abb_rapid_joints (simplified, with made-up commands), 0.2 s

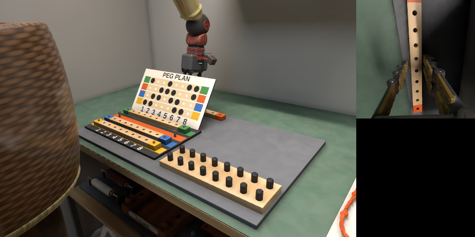R joints 16 57 38 49 1 46 -88, 648 -174 39, -17 6 -98, -93 31 18, 36. Torso joints 454. Camera -222 -580 386, 81 43 -39, 45 -89 -6
MoveAbsJ [16.0,56.9,38.2,48.6,0.6,46.3,-87.9], v10, fine, tool0;
g_MoveTo 36.3;
Set_torso [453.6];

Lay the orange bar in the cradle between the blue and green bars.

MoveAbsJ [16.1,57.0,38.3,48.6,0.6,46.0,-88.0], v20, fine, tool0;
